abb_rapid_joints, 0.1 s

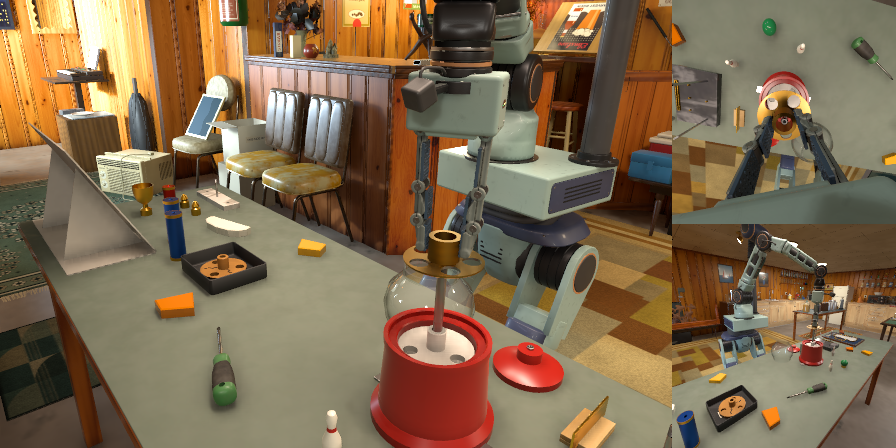R joints -21 28 17 94 -9 59 8, 460 279 265, 1 0 -100, 54 -84 0, 37. Torso joints 379. Base. Camera 864 665 486, -51 -78 -36, -84 55 0
MoveAbsJ [-20.6,28.1,16.7,94.3,-9.4,58.9,7.7], vmax, fine, tool0;
g_MoveTo 37.0;
Set_torso [378.7];
Set_base [0.0,0.0,0.0];

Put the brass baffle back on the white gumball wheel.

MoveAbsJ [-21.1,30.8,16.0,96.6,-10.4,54.0,8.5], vmax, fine, tool0;
g_MoveTo 0.1;
Set_base [-0.1,0.0,0.0];
